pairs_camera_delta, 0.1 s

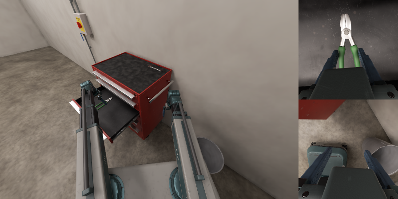R 166 130 843, 1 68 73, 100 -7 6, 80. L -423 26 932, 15 54 83, 77 46 -44, 49. Camera 1468, 0 -69 -73

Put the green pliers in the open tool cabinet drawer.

R: position x=-1 y=+19 z=+20 | L: position x=+0 y=+19 z=+19 rotation rx=+0.5 ry=+0.3 rz=-0.3 grip=-10
